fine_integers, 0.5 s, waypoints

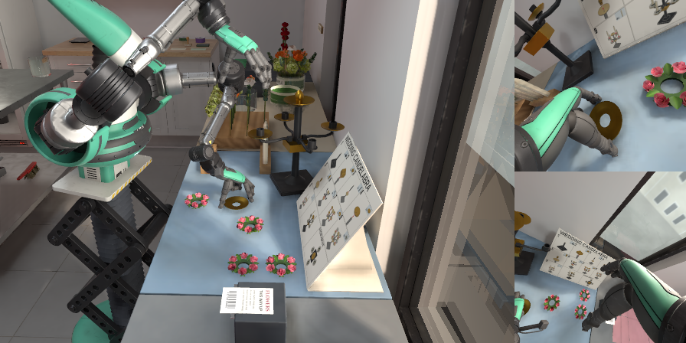R 451 -41 470, -1 0 -100, 100 0 -1, 96, tips 15 -12 123, 21 106 124, 4 106 125, -13 107 122, -28 104 102. L 380 105 13, 1 0 -100, -78 -63 -1, 95, tips 15 9 124, 24 -100 126, 6 -102 125, -10 -40 66, -21 -39 60. Base. Camera 718 -1024 743, -20 86 -46, 97 23 1
45091,-4051,46962,-22185,-22193,80,9600,1496,-1204,12306,2110,10565,12424,396,10633,12532,-1253,10668,12163,-2814,10436,10223,38039,10486,1344,-28279,13493,-152,9492,1500,872,12409,2355,-10026,12610,584,-10214,12492,-960,-4030,6606,-2123,-3902,5970,0,0,0

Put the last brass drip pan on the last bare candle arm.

45161,-4037,46936,-22183,-22190,92,9600,1492,-1200,12307,2113,10562,12425,393,10631,12533,-1256,10666,12164,-2816,10434,10224,38061,10467,1226,-28318,13537,-126,6312,1500,-490,12422,2356,-9163,12563,637,-8879,12524,-961,-4029,6609,-2054,-3876,5917,18,18,1
